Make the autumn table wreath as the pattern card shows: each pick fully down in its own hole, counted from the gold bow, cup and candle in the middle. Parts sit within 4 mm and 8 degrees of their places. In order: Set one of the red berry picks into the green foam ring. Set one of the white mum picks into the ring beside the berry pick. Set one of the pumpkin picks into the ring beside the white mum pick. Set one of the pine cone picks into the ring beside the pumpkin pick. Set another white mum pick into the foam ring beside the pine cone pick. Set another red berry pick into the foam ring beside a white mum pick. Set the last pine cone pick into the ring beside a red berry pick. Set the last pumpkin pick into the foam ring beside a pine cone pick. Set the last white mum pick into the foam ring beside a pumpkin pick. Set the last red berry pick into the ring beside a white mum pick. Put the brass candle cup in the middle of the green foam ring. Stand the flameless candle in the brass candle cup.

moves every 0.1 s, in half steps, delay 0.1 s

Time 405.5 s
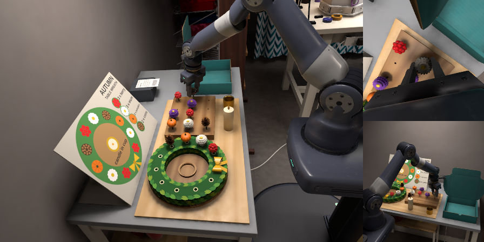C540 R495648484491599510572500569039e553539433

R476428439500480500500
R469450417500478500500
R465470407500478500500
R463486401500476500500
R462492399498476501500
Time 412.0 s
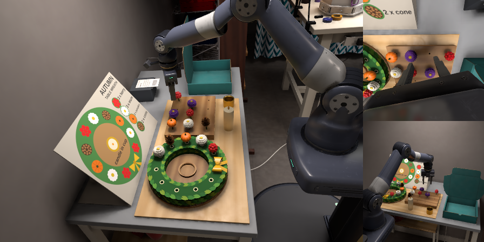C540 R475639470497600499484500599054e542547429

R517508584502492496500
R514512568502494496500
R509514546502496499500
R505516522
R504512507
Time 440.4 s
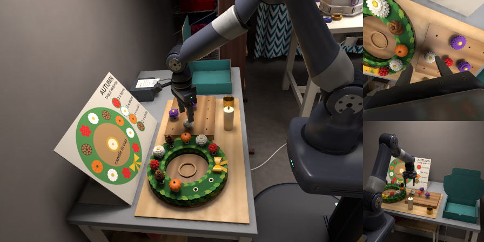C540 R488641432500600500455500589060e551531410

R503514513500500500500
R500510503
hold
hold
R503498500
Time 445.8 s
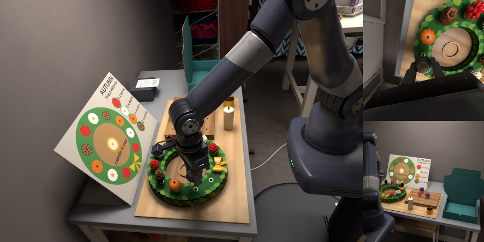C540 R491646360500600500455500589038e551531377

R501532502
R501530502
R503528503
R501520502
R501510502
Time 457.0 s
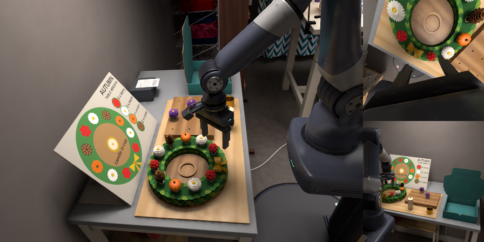C540 R511636394500600500433500574080e572518394

R531500604
R531500604
R529500605
R528500604
R529500605
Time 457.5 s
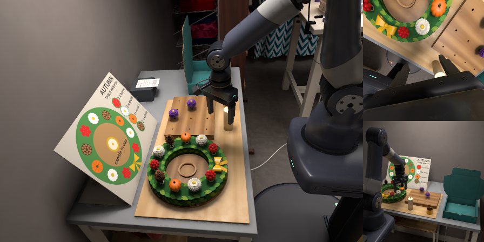C540 R520636422500600500433500574080e576518403

R531500604
R529502602
R528502604
R529504605
R529510602
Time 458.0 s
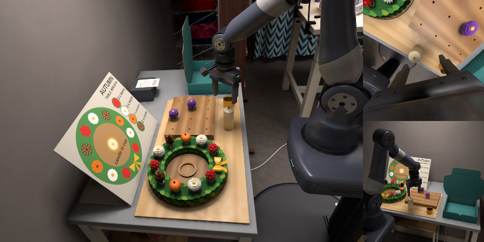C540 R528636450500600500433500574080e576520414

R528520601
R525536591
R521552576
R515560553500500500500
R508560529
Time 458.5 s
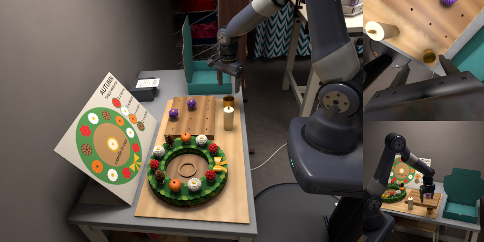C540 R534645474500600500433500574080e571527430

R503548513
R502534506
R501518502
R502508499
hold
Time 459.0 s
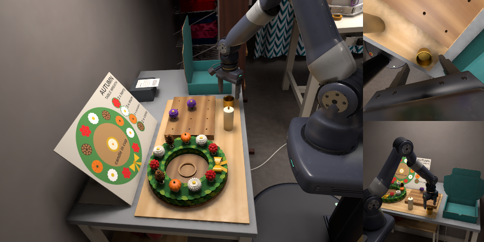C540 R535655477500600500433500574080e568531435

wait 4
R499498498
hold
hold
R502500499
hold
R500504500
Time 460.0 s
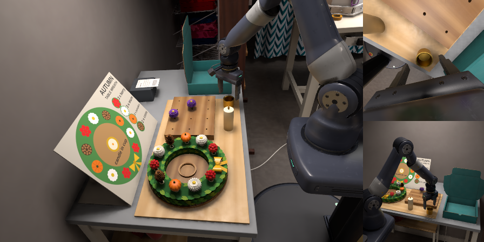C540 R535655476500600500433500574080e568531435

R500514503
R501524504
R501532502
R500534500
R502530499
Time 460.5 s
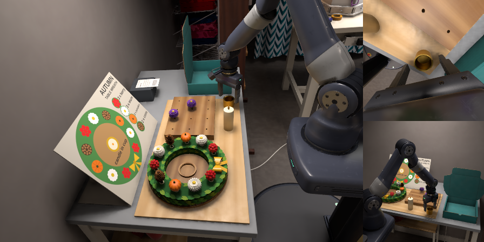C540 R535662477500600500433500574080e565535438

R502520499500500500486
R502512499
R500506500
hold
hold
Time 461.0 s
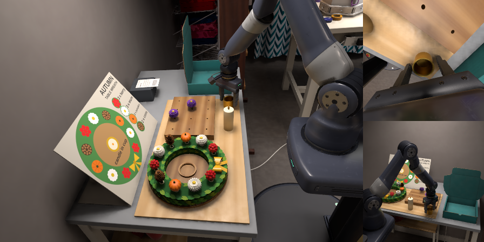C540 R535665477500600500433500574066e564537440

R502498499500500500473
hold
hold
hold
hold
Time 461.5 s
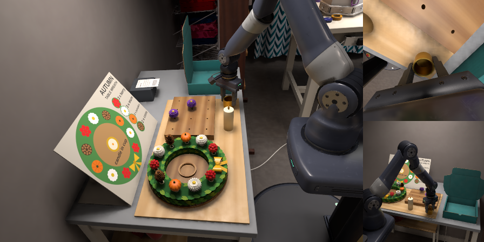C540 R535665477500600500433500574049e564537440

hold
R500484500
R500466500
R499440496
R496420488
R487410475
R479414458
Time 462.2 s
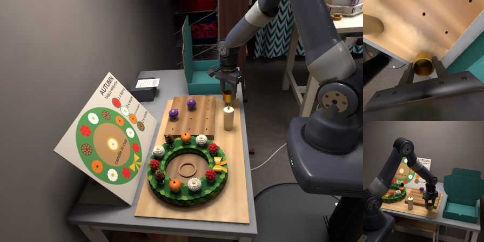C540 R534651475500600500433500575049e570528430

R468428438
R459448425500500500500
R455468416
R452484413
R451492411
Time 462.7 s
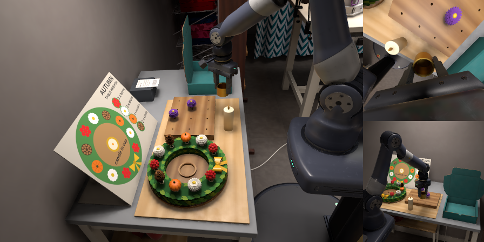C540 R524636456500600500433500574049e572522415

R452498410
R452500410
R451500408
R451500408
R451500408
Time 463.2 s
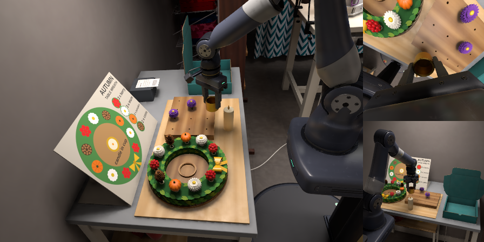C540 R510636432500600500433500574049e567521406

R451500408
R451500408
R451500411
R450504410
R452512413
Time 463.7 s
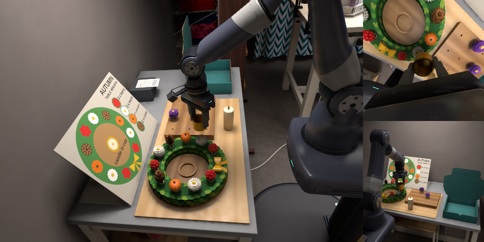C540 R496636407500600500433500574049e559524397

R455522413
R461536426
R469548440
R481552464
R492548484
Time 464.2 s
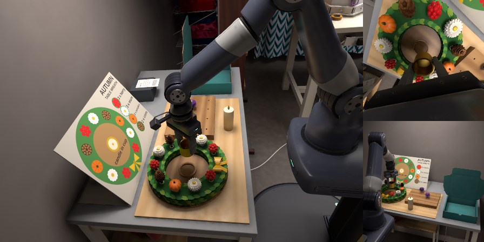C540 R485646386500600500433500574049e547532389

R496536495
R500522500
R504510502
R504502502
hold
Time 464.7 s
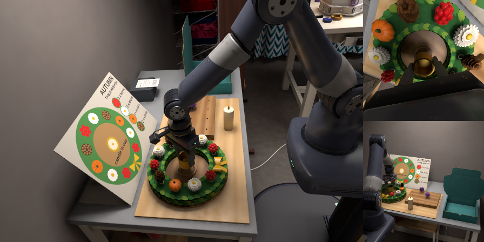C540 R485653385500600500433500574049e544535388

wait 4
R503498503
hold
hold
hold
R502506499
R502516499
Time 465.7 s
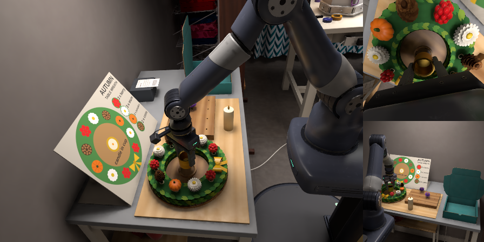C540 R485653385500600500433500574049e543535389

R500524500
R501526502
R501522502
R503518500
R503516500
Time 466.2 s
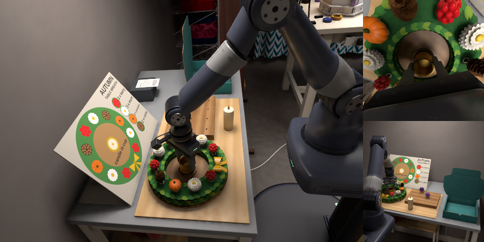C540 R484660385500600500433500574049e540538388

R503512500
R501506502
R501504502
hold
hold
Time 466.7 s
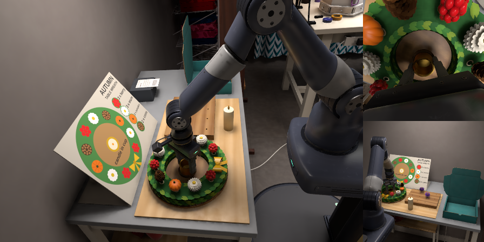C540 R484662385500600500433500574049e539539388

R501498502
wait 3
R503500500500500500515
hold
hold
R501498502
R501494502
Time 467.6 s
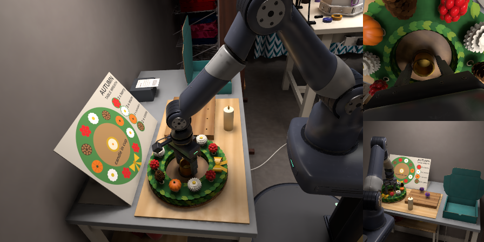C540 R484662385500600500433500574064e539539388

R501482502
R503464500
R501440502
R504422505
R511412514
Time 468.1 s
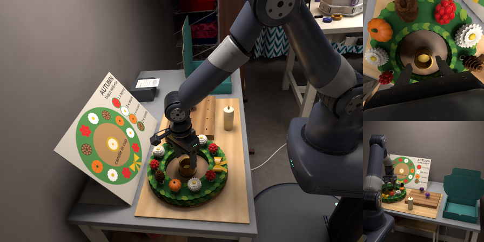C540 R485650386500600500433500574064e545533389

R523412525500500500506
R535422543
R547438557
R556458568
R562474573
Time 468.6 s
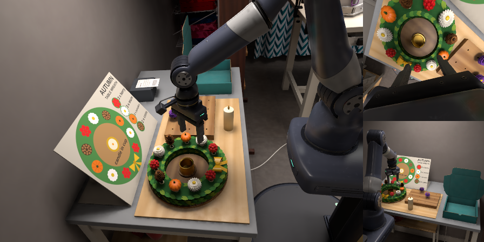C540 R495632398500600499433500574070e562523394

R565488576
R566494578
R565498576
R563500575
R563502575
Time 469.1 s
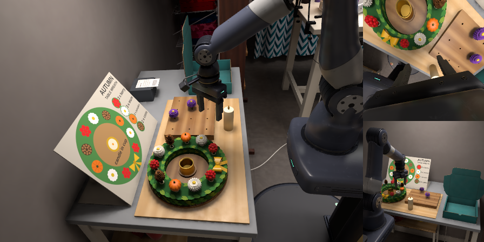C540 R512630418500600499433500574070e575518400

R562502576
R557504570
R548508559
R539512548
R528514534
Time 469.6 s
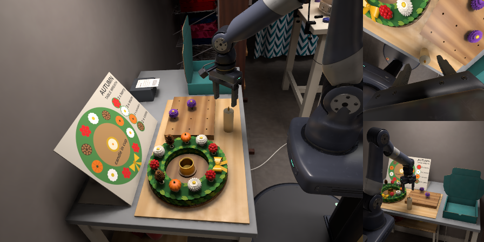C540 R527632435500600499433500574070e580517405

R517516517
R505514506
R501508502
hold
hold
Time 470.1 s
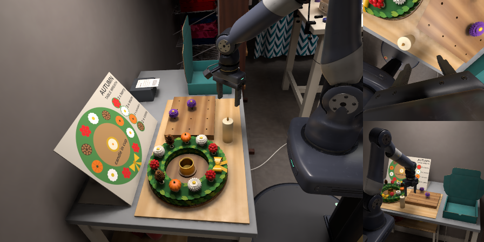C540 R529635438500600500433500574070e579517406

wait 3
R500500500
hold
hold
R498496488
R495494475
R492494455
R489496439
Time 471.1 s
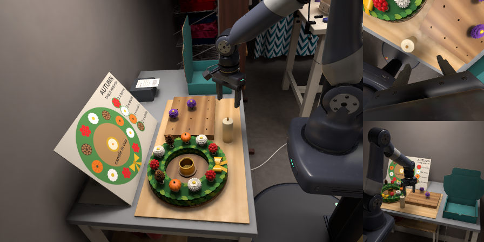C540 R527634432500600500433500574070e580517404

R489498439
R491500451
R494504471
R499506486
hold
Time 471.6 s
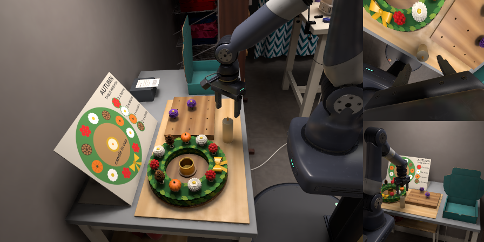C540 R525635421500600500433500574070e580516400

R500500500
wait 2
R500512500
R500528500
R502544499
R502554499
